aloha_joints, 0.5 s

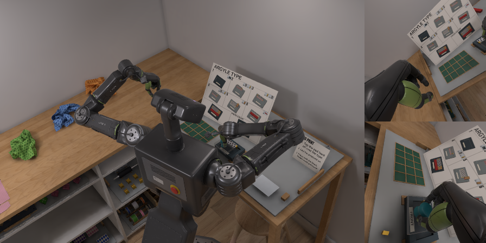R joints 98 20 -115 116 -135 49 -106, 412 46 88, 4 1 -100, 72 69 4, 12, tips 16 28 124, 16 64 125, 7 45 63, -10 43 56, -22 41 51. L joints 132 98 -95 122 -82 87 -169, 342 395 316, 0 -1 -100, -96 26 -1, 5, tips 15 -32 124, 16 -62 126, 6 -43 74, -10 -40 66, -21 -39 60. Torso joints 455. Base. Camera -663 -673 1438, 55 50 -67, 59 -80 -11
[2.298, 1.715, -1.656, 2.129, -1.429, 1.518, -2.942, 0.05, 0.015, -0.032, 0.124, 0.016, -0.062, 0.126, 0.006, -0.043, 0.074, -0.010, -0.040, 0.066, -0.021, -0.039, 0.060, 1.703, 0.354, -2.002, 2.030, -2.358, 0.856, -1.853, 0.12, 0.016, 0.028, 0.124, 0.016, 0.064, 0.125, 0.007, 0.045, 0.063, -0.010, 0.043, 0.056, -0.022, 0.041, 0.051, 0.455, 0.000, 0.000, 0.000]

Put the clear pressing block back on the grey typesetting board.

[2.297, 1.715, -1.657, 2.130, -1.430, 1.516, -2.942, 0.05, 0.015, -0.033, 0.124, 0.016, -0.062, 0.126, 0.006, -0.043, 0.074, -0.010, -0.040, 0.065, -0.021, -0.039, 0.060, 1.750, 0.480, -1.984, 2.074, -2.332, 1.092, -1.585, 0.00, 0.017, 0.047, 0.118, 0.019, 0.045, 0.118, 0.007, 0.045, 0.063, -0.010, 0.044, 0.055, -0.021, 0.040, 0.052, 0.456, 0.000, 0.000, 0.000]
